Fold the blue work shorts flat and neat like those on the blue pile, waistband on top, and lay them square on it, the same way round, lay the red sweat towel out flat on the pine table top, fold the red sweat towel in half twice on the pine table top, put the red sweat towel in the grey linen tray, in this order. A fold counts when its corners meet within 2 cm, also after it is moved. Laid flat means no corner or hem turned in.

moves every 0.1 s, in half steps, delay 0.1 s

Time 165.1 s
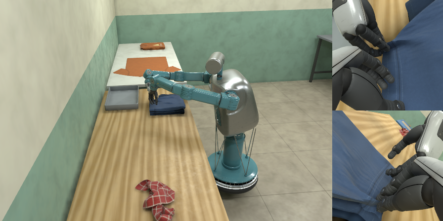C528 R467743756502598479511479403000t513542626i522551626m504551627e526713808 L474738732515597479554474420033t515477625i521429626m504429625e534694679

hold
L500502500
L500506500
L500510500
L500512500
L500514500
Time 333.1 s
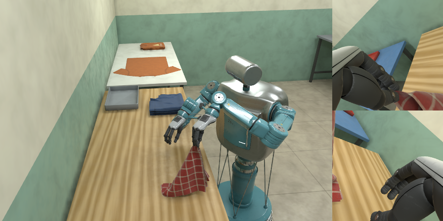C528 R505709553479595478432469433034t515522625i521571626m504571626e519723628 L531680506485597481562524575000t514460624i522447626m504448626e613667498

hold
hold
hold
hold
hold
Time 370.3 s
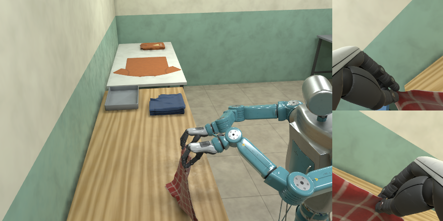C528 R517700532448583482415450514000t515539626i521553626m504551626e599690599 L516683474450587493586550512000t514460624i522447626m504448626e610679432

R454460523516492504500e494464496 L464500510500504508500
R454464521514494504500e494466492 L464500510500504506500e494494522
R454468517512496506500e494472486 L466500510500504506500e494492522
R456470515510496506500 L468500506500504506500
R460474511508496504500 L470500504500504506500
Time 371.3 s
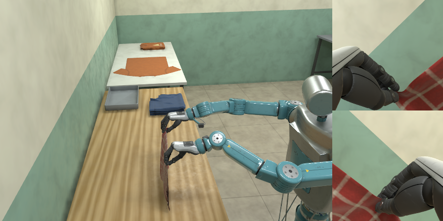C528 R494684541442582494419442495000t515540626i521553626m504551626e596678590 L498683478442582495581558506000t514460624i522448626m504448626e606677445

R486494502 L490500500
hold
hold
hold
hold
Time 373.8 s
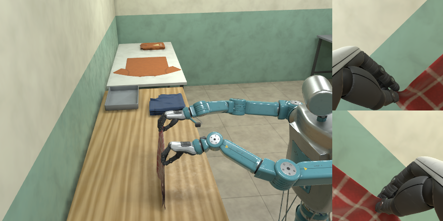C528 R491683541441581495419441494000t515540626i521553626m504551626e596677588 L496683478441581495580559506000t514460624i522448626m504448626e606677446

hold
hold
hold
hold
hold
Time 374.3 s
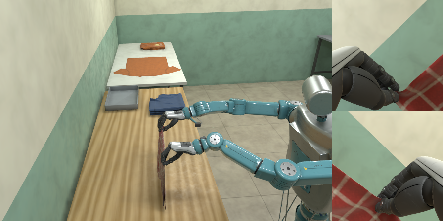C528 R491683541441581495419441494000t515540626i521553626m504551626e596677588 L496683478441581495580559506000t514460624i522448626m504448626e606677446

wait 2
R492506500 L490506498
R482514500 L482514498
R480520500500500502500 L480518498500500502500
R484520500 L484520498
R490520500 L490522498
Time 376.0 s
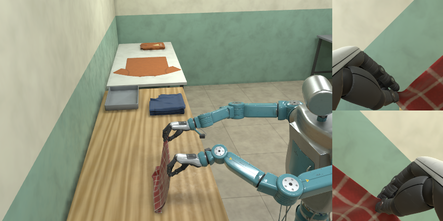C528 R499700542439579495421439494000t515540626i521553626m504551626e599689599 L504701478440580495580560506000t514460624i522448626m504448626e609690435

R536530504 L536532502
R536532504500500498500 L536532502
R538532502 L538532502
R538534502 L538534502
R538536502502500498500 L538536502500500498500
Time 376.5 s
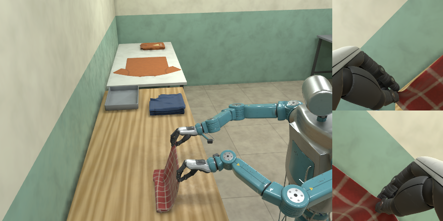C528 R509709543440580495420440494000t515540626i521553626m504551626e602696606 L514709479440580495580560506000t514460624i522448626m504448626e613697429

R538536504 L538536502
R538536502500500498500e514514520 L538536502500500498500e514516480
R538536502 L538536502
R538536504500500498500 L538536502500500498500
R538538504 L538538502
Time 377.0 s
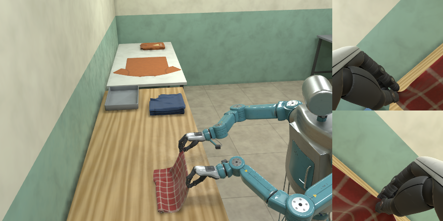C528 R520719544441580495420441494000t515540626i521553626m504551626e607701611 L525719480441581496580559506000t514460624i522448626m504448626e617703424

R536536502500500498500 L536536502
R534536502 L536536502500500498500
R534538502 L536536502
R534536504 L534536502
R532536504500500498500e514512512 L532536502e514514490
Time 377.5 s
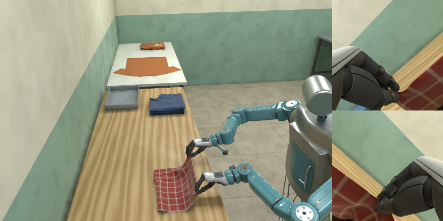C528 R530729544442581495419441494000t515540626i521553626m504551626e611707615 L535729481442581496581558507000t514460624i522448626m504448626e622709421

R532534502 L532536502
R532534502 L530534500500500498500
R530534502500500498500 L530534502
R528532502 L528532502500500498500
R526530502502500498500 L526530502500500496500
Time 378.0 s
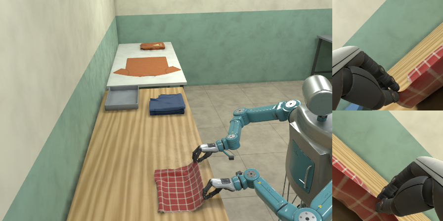C528 R538738545443582495418443494000t515540626i521553626m504551626e615711617 L543738481443582496582558506000t514460624i522448626m504448626e626714419

R526530502502500496500 L526530500
R524528502 L524528500500500498500
R522526502500500496500 L522526502500500496500
R520526502e506504504 L520524502
R518524502500500498500 L520524500
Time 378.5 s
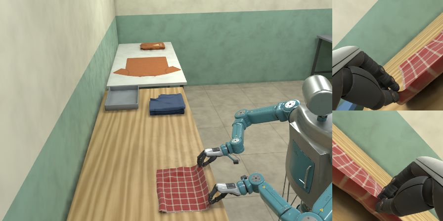C528 R545746546445584496417445494000t515540626i521553626m504551626e618714619 L550746482445583496583555507000t514460624i522448626m504448626e629718418

R516522502500500498500 L518522500500500498500
R516520500 L514520502500500496500e502502498
R514520500500500498500 L512520502
R510516502500500498500 L510516500
R506508502 L508510500500500498500
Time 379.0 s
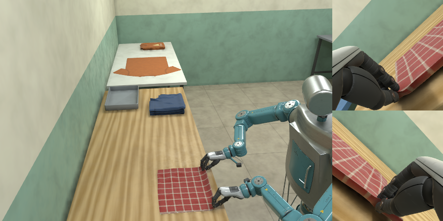C528 R549752546447584496416446494000t515540626i521553626m504551626e620716619 L554752482447585496584553507000t514460624i522448626m504448626e630720418

hold
R500502500
hold
hold
hold
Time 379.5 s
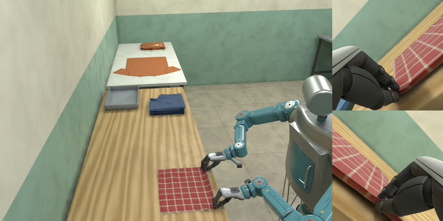C528 R550753546447585496416447494000t515540626i521553626m504551626e620716619 L555752482447585496585553507000t514460624i522448626m504449626e631720418

L500500498
hold
L498500498
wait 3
R500498500t501514495i500491496m500496497 Lt502489496i498509496m500503498
R500496500t500502498i500501499m500505499 L500498500t502500499i499498500m500494500
R500496500t500489499i500513500m500515500 L502496500t501512500i499487500m500488500
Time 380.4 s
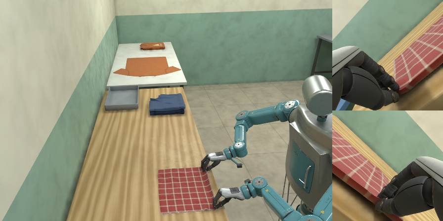C528 R550752546447585496416447494000t515540625i521554626m504553626e620716619 L554752482447585496585553507000t514460624i522447626m504447625e631720418

R502496500t500483499i500517500m500512499 L502494500t501516500i499484499m500484500
R504494500500500498500i500514500m500513500 L504494500500500498500t500515500i500485499m500487500
R506494500500500496500 L506496500500500496500t500508500
R510496500500500494500t500497500 L510496500500500496500i500497500
R512496502502500494500 L512496502500500496500
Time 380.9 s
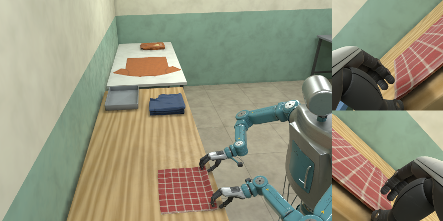C528 R551751546449586496414449494031t515524624i521570626m504569625e620715620 L556751482449586496586551507031t515476624i521430625m504430625e631719417

R514494502502500494500 L514496502500500494500
R516496502500500492500 L516496500500500492500
R510498500 L512496500
Lt500499500
R500500500
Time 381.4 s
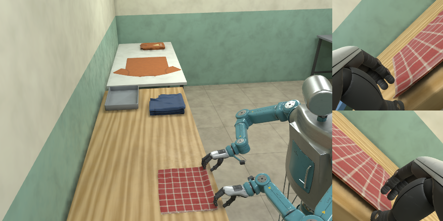C528 R554750546453588496412453493032t515523624i521570626m504570626e620714621 L559750482453588496588547507032t515477624i521430625m504430625e631719417

hold
L500500500500500498500
R502494500500500496500 L502494500500500496500
R506486500500500492500 L504488500502500492500
R506480500502500488500 L506482500502500488500
R506478500502500486500 L506478500500500486500
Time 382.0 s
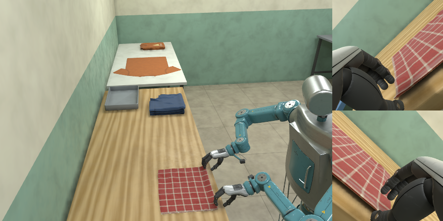C528 R555748547457590496410457493032t515523624i521570626m504570626e619713621 L560749482457590497590543507031t515476624i521430625m504430625e630717416

R502474500500500486500e484472500 L502472502500500486500e482474500
R500470500500500484500 L498470502502500484500
R492466500502500480500 L492466498502500480500
R484464498502500478500 L484462498500500480500
R476460498502500480500 L476460498500500480500
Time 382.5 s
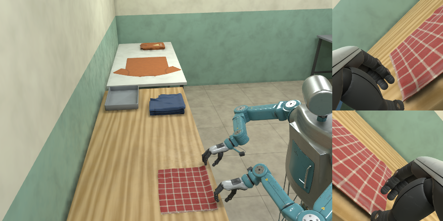C528 R555741547472596498404472493032t515523624i521570626m504570626e613705620 L560741482472596498596528507031t515476624i521430625m504430625e624710417

R470460498502500480500 L470460498502500480500
R468462498500500480500 L468462498502500480500
R468466498500500482500 L466466498500500482500
R466470500500500486500 L466470500502500484500
R464472500502500488500 L466474502502500486500
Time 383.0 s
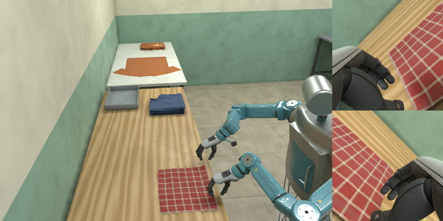C528 R548731546489599499401489492032t515523624i521570626m504570626e607698614 L552731482490599499599510508031t515476624i521430625m504430625e618702423

R466476500502500488500 L464478502500500490500
R466480502500500490500 L466480502500500492500
R470486504500500492500 L470484502500500492500
R476488502500500494500 L476488500500500494500e488478516
R486494502 L486494500
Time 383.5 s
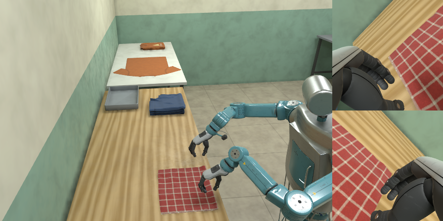C528 R539725546500600500400500492032t515523624i521570626m504570626e603693608 L544725482500600500600500508031t515476624i521430625m504430625e613696429

hold
R500500500
hold
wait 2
B500498502
B501492506
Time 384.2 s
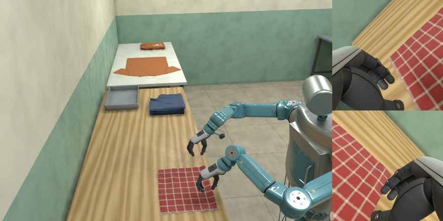C528 R538725546500600500400500492032t515523624i521570626m504570626e603693608 L543725482500600500600500508031t515476624i521430625m504430625e613695429

B503484513
B505475521
B507467528
B508460534
B509454539
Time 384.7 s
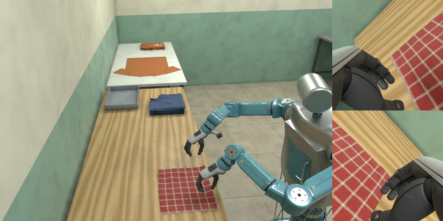C528 R533725547500600500401500485032t515523624i521570626m504570626e591693614 L542725483500600500599500515031t515476624i521430625m504430625e617695436

B511448544
B512443548
B513439552
B514437554
B515435556
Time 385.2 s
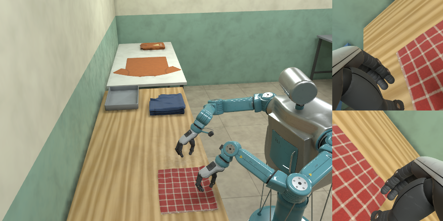C528 R520725546500600500406500467032t515523624i521570626m504570626e563693622 L541725485500600500594500533031t515476624i521430625m504430625e623695453

B515434557
B515434556
B515435555
B514438553
B513442550
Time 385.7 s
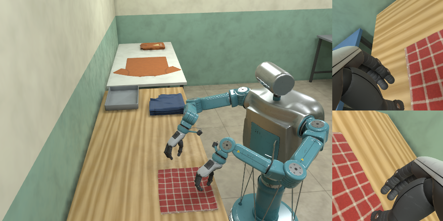C528 R505725541500600500415500447032t515523624i521570626m504570626e531693625 L539725486500600500585500553031t515476624i521430625m504430625e626695473

B511446546
B510451542
B509457536
B507464530
B505472524
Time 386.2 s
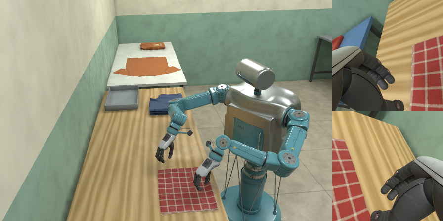C528 R494725536500600500425500434032t515523624i521570626m504570626e508693623 L537725487500600500575500566031t515476624i521430625m504430625e625695488

B504480518
B503488511
hold
hold
hold
